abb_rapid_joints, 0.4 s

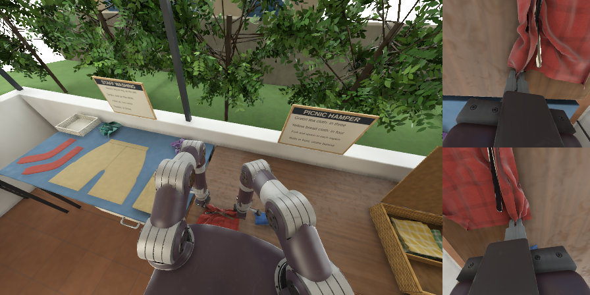R joints -33 66 31 86 2 -3 -64, 331 -13 21, 0 0 -100, 100 7 0, 2. L joints 7 61 41 88 -3 -9 -102, 337 220 20, 0 -1 -100, -99 15 0, 6. Torso joints 882. Base. Head 15 48. Camera 19 22 956, 64 17 -75, 26 -97 0
T_ROB_R: MoveAbsJ [-33.1,65.5,31.4,85.6,2.5,-2.7,-63.5], vmax, fine, tool0;
T_ROB_R: g_MoveTo 2.1;
T_ROB_L: MoveAbsJ [6.7,60.8,40.7,88.0,-3.2,-9.5,-102.4], vmax, fine, tool0;
T_ROB_L: g_MoveTo 6.1;
Set_torso [882.0];
Set_base [0.0,0.0,0.0];
Set_head [15.0,48.1];

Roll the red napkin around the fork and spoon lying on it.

T_ROB_R: MoveAbsJ [-33.1,65.3,31.5,85.8,2.5,-2.6,-63.5], vmax, fine, tool0;
T_ROB_R: g_MoveTo 0.0;
T_ROB_L: MoveAbsJ [7.2,60.6,40.6,88.0,-3.3,-9.4,-102.8], vmax, fine, tool0;
T_ROB_L: g_MoveTo 6.7;
Set_base [0.1,0.0,0.0];
